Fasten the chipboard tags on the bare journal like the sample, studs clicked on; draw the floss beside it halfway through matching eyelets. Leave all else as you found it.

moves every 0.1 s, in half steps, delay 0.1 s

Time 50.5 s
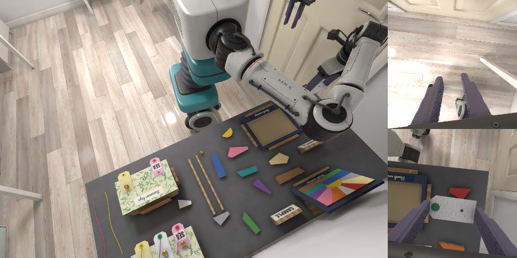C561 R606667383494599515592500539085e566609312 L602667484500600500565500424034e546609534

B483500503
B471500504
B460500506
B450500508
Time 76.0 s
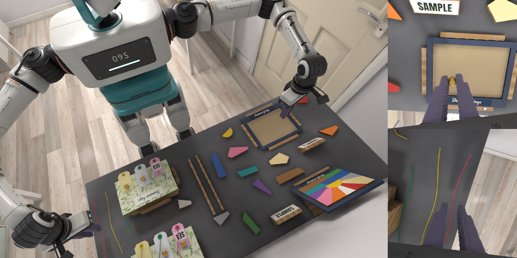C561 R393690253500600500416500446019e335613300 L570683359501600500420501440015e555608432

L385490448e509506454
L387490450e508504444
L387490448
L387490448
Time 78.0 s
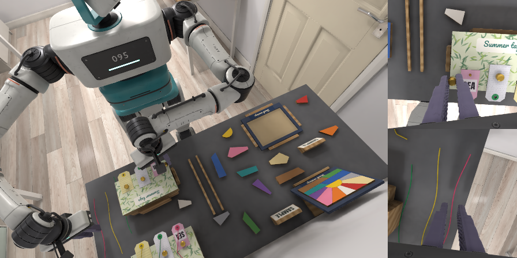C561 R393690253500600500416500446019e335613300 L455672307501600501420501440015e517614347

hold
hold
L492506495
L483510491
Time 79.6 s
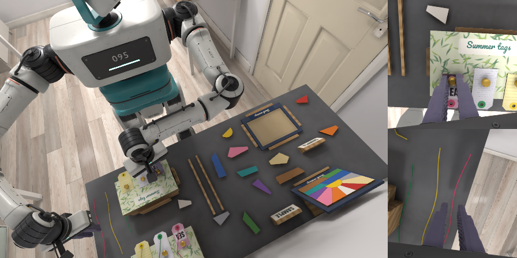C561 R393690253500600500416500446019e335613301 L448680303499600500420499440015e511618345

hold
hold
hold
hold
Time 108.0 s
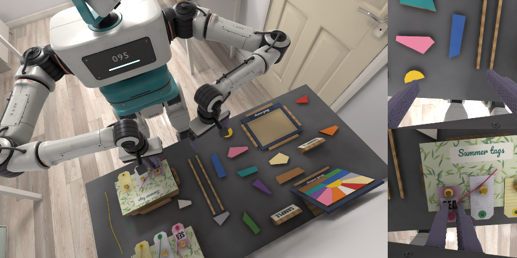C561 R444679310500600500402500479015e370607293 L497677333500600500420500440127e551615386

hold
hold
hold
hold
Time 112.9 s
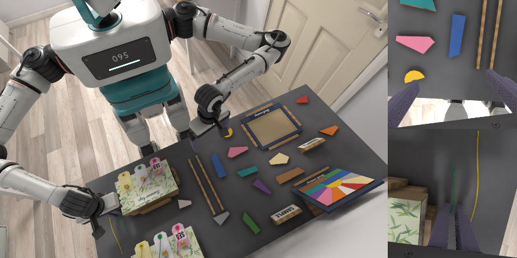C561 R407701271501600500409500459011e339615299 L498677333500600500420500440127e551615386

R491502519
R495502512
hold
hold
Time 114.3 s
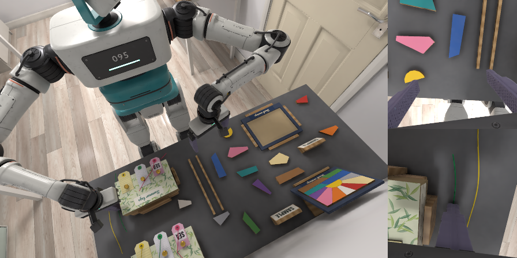C561 R405701274500600500408500460000e337615300 L497677333500600500420500440127e551615386

R502476504
R499462510
R497454520
R494452532
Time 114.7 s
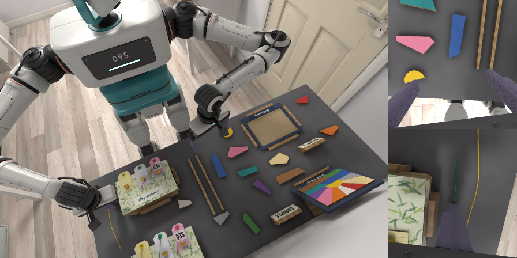C561 R405696275501600500408501460000e335613300 L497677333500600500420500440127e551615386

R491454542
R489458547e477478511
R491464546e481478509
R491474540
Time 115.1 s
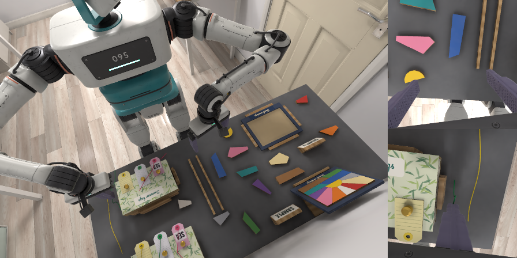C561 R403686284501600500408501460000e330609302 L497677333500600500420500440127e551615386

R494484526
R497490512
hold
hold
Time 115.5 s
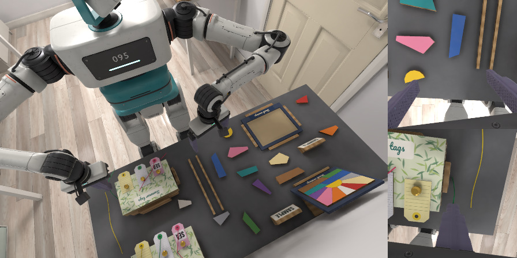C561 R402682290501600500408501460000e328607304 L497677333500600500420500440127e551615386

hold
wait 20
R500498500
R500494500
R500484500
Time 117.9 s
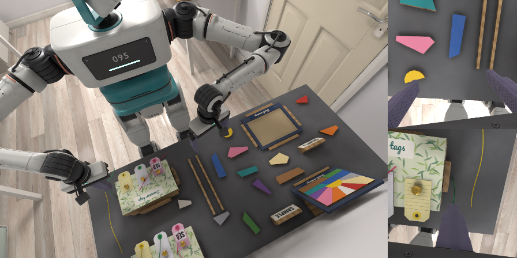C561 R402682290500600500408501460000e328607304 L497677333500600500420500440127e551615386

R500476500
R502470500
R500468500
R500470500
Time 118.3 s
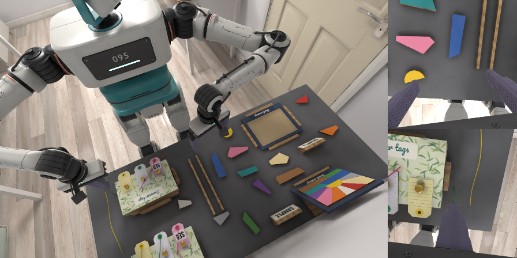C561 R402677290501600500408501460000e328605304 L497677333500600500420500440127e551615386

R500474500
R500482500
R500492500
hold
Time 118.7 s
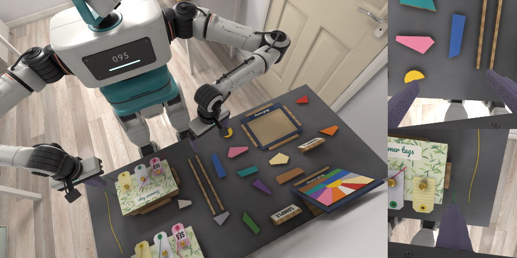C561 R402671290501600500408501460000e327603304 L497677333500600500420500440127e551615386

hold
hold
hold
hold
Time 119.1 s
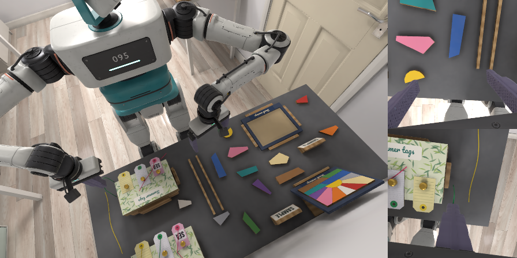C561 R402671290501600500408501460000e328603304 L497677333500600500420500440127e551615386

hold
hold
hold
hold
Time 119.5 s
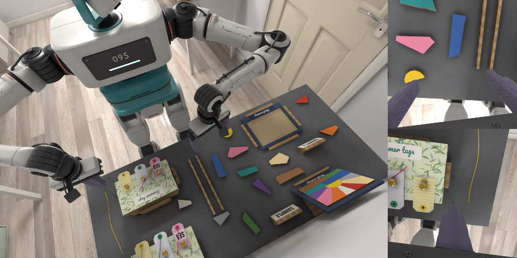C561 R402671290500600500408501460000e328603304 L497677333500600500420500440127e551615386

hold
hold
hold
hold
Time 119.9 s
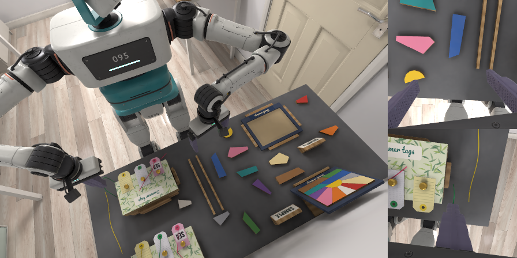C561 R402671290500600500408501460000e328603304 L497677333500600500420500440127e551615386

hold
hold
hold
hold
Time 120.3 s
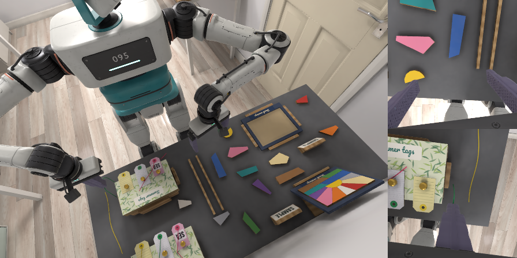C561 R402671290500600500408501460000e328603304 L497677333500600500420500440127e551615386

hold
hold
hold
hold
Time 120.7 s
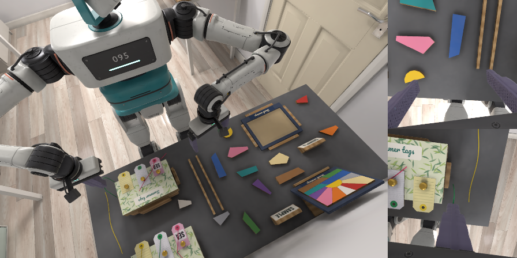C561 R402671290500600500408501460000e328603304 L497677333500600500420500440127e551615386

hold
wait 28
R500498500
R500496500
R500492500
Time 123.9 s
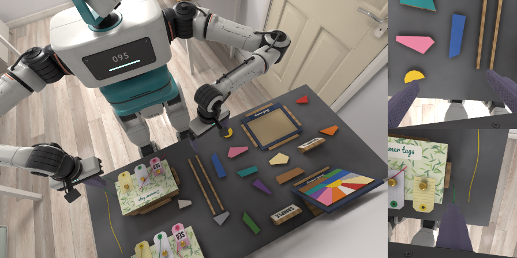C561 R402671290500600500408501460000e328603304 L497677333500600500420500440127e551615386

R502484500
R502474500
R504464502
R510452507500500502500
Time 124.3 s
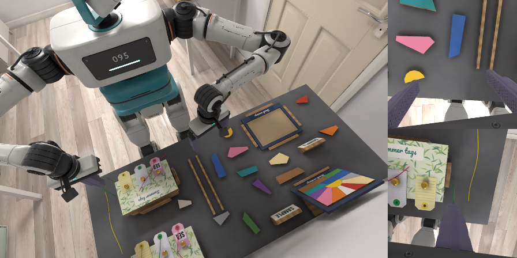C561 R402666290501600500408501460000e328601304 L497677333500600500420500440127e551615386

R515442509
R525438516
R535440520500504500500
R546448527500508500500e545466483
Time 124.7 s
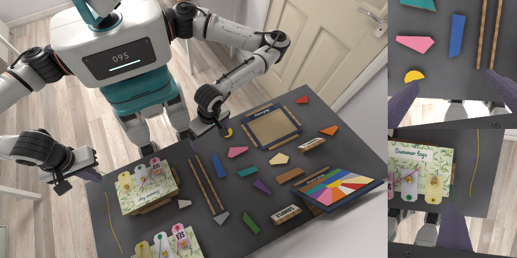C561 R407653293500600500408500460000e334596301 L497677333500600500420500440127e551615386

R554456534500510500500e551462483
R558468536500512500500
R558478534502514500500
R550486529502514500500
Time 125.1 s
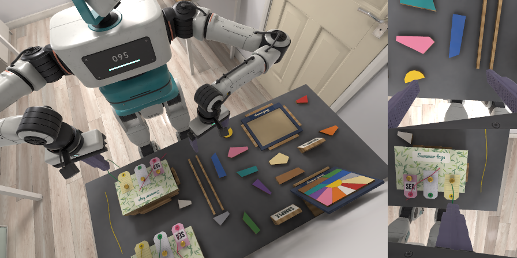C561 R418645300499600500405499468000e346589297 L497677333500600500420500440127e551615386

R540492525500514500500
R529496518500512498500
R519498511500508498500
R510500507
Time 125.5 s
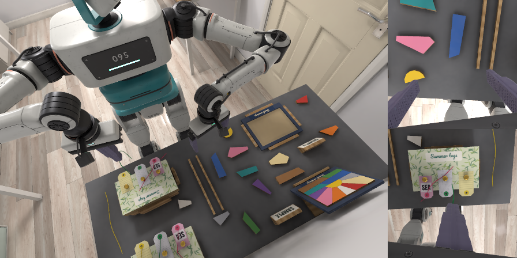C561 R426643305499600500403499478000e353587296 L497677333500600500420500440127e551615386

R504500502
R502500500
hold
hold
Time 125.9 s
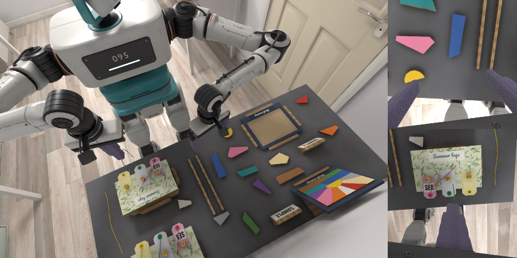C561 R427643306500600500402500478000e354587296 L497677333500600500420500440127e551615386

hold
hold
hold
hold
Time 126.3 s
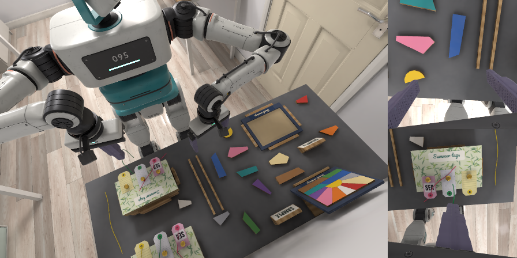C561 R427643306500600500402500478000e354587296 L497677333500600500420500440127e551615386

hold
hold
hold
hold
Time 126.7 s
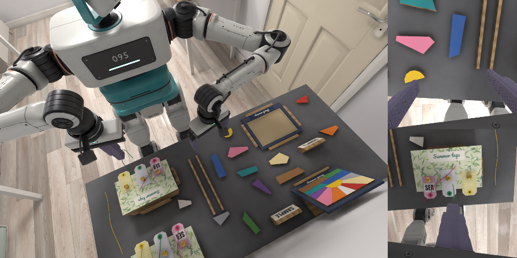C561 R427643306500600500402500478000e354587296 L497677333500600500420500440127e551615386

hold
hold
hold
hold
hold
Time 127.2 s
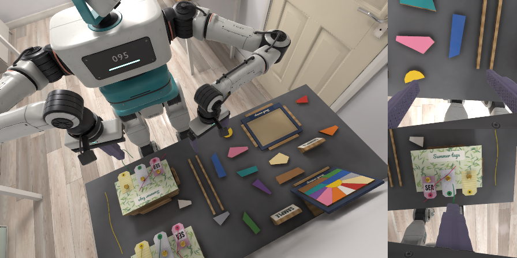C561 R427643306500600500402500478000e354587296 L497677333500600500420500440127e551615386

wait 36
R502500498
R504502494
R507502490
R509504487
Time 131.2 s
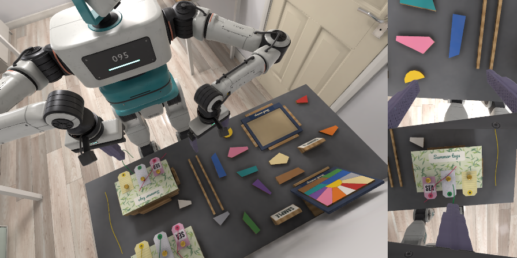C561 R428643305500600500402500478000e354587296 L497677333500600500420500440127e551615386

R511506481500502500500
R511508479
R511510479
R509512483
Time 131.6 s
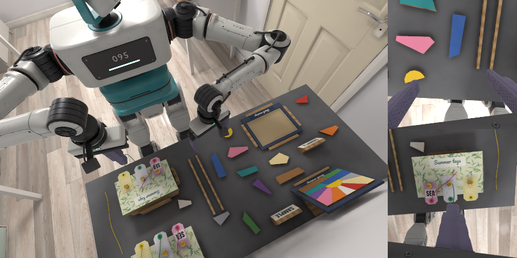C561 R430645301500600500402500479000e357588295 L497677333500600500420500440127e551615386

R507516488
R507520492
R504524494
R500526496
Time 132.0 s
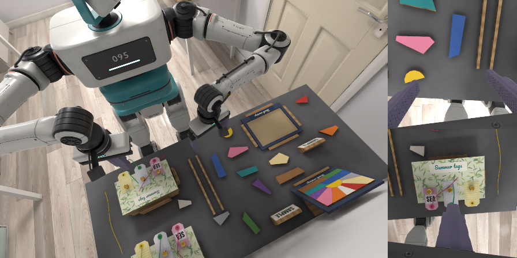C561 R432648298500600500402500479000e358590295 L497677333500600500420500440127e551615386

R500526496
R500528496
R500528494
R501528490
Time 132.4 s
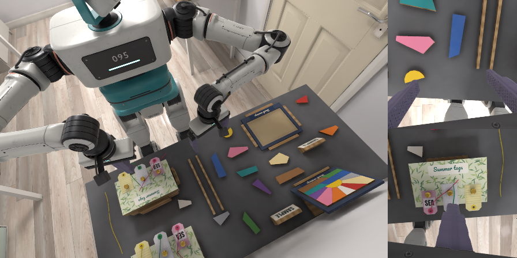C561 R432655297500600500402500479000e357594294 L497677333500600500420500440127e551615386

R501530488
R501530486e496506500
R501530488e496506500
R498530496
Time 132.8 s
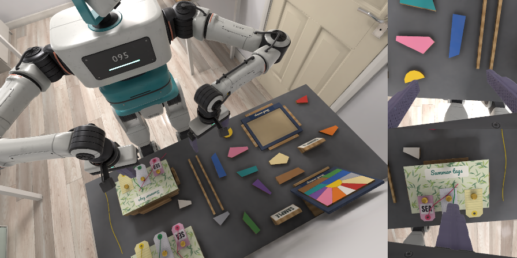C561 R432660295500600500402500479000e357596294 L497677333500600500420500440127e551615386

R498532504
R497534510
R495532516
R495532520
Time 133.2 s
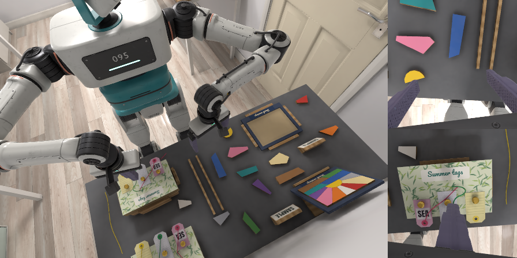C561 R432668296500600500402500479000e357600294 L497677333500600500420500440127e551615386

R497530520
R497528518
R497526516
R497520512
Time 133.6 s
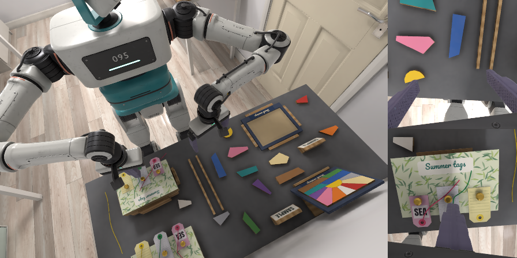C561 R431675300500600500402500479000e356603294 L497677333500600500420500440127e551615386

R497512508
R500508504
R500504502
hold
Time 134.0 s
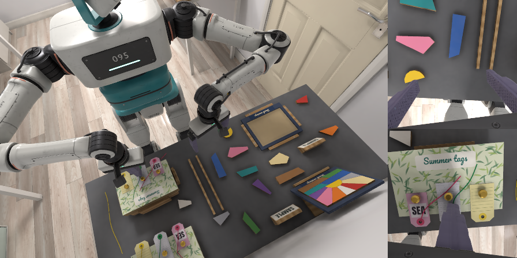C561 R431677301500600500402500479000e356604294 L497677333500600500420500440127e551615386

hold
hold
hold
hold
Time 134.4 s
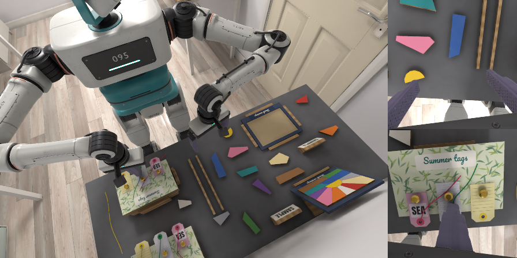C561 R431678302500600500402500479000e356604294 L497677333500600500420500440127e551615386

hold
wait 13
R500500500500500500515
hold
hold
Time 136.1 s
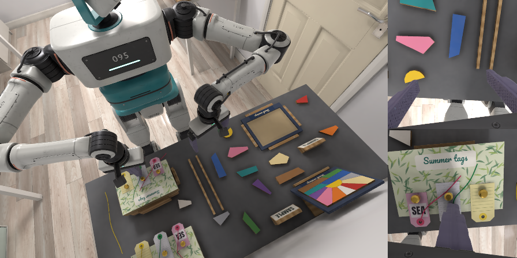C561 R431678301500600500402500479002e356604294 L497677333500600500420500440127e551615386

hold
hold
hold
hold
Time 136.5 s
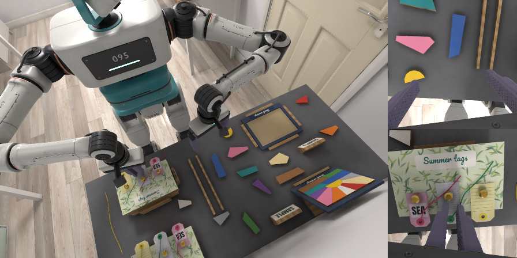C561 R431678301500600500402500479015e356604294 L497677333500600500420500440127e551615386

hold
hold
R498492498
R494482494500498500503
R483476477500496500500
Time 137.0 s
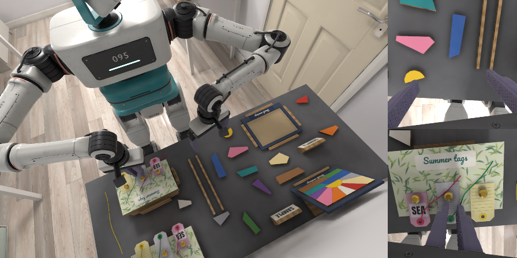C561 R430676301500600500402500479015e355603294 L497677333500600500420500440127e551615386

R469478456500492500500
R454488433500488500500
R443500416500486500500
R438506410500484500500
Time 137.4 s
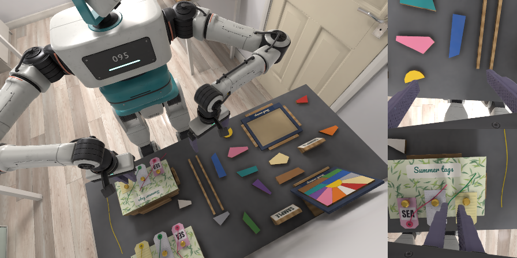C561 R424673292500600500404500473018e349602295 L497677333500600500420500440127e551615386

R436508410500484500500
R439522416500486500503
R445538422498486500500e482510507
R454556433498488502500
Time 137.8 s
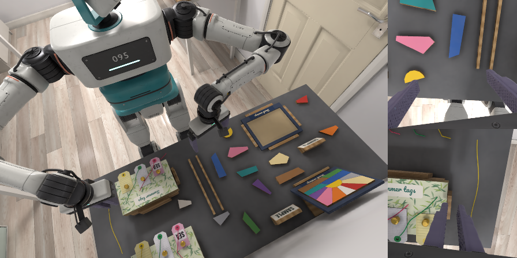C561 R409677270500600501408501461018e339604298 L497677333500600500420500440127e551615386

R462564443498490502500
R472554462
R484534475498496500500
R493516487
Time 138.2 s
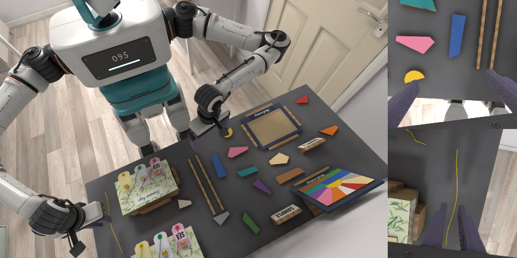C561 R402688260500600501410500456021e339608298 L497677333500600500420500440127e551615386

hold
R500500500
hold
R500500500500500500493
R500510500
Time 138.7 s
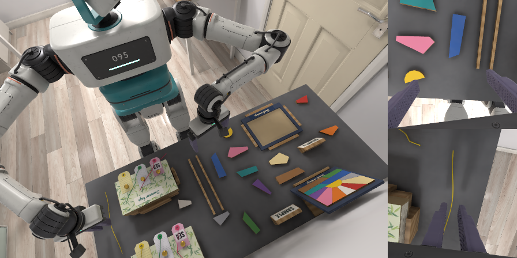C561 R401690258500600500411500455021e339609298 L497677333500600500420500440127e551615386

R502522500500498500490
R502532498
R502538498
R500536500
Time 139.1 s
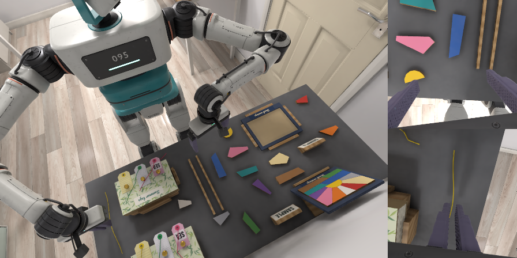C561 R401695258500600500411500454011e340612298 L497677333500600500420500440127e551615386

R500528500500498498500
R500518500
R502510498
R502506500
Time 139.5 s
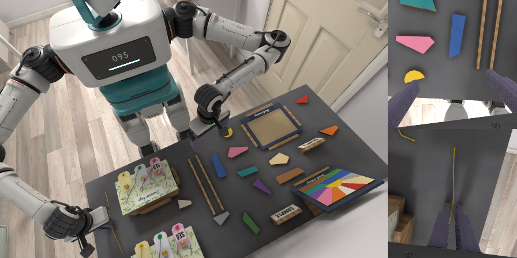C561 R401700258501600500412501453011e341614298 L497677333500600500420500440127e551615386

hold
hold
R500502500500500500489
hold
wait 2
